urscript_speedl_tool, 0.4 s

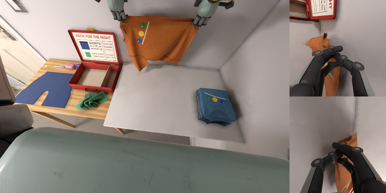R 281 262 622, 7 83 56, -9 56 -82, 0, tips 0 0 141, 23 -4 141, 0 15 148, -23 -2 143. L -123 257 669, 8 82 57, 9 -57 81, 0, tips 0 0 141, 23 3 142, 0 -15 149, -23 3 142. Base. Camera 650, 0 86 51, 100 0 0

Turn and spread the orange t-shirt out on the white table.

speedl(in_tool([-0.001, 0.118, 0.024, -0.01, 0.00, 0.00]), a=5) # right
rq_move(255) # right
set_thumb([0.000, 0.000, 0.000]) # right
set_index([0.000, 0.000, 0.000]) # right
set_middle([0.000, 0.000, 0.000]) # right
set_ring([0.000, 0.000, 0.000]) # right
speedl(in_tool([0.001, -0.117, 0.022, 0.00, 0.00, 0.00]), a=5) # left
rq_move(255) # left
set_thumb([0.000, 0.000, 0.000]) # left
set_index([0.000, 0.000, 0.000]) # left
set_middle([0.000, 0.000, 0.000]) # left
set_ring([0.000, 0.000, 0.000]) # left
set_base([0.000, 0.000, 0.000])
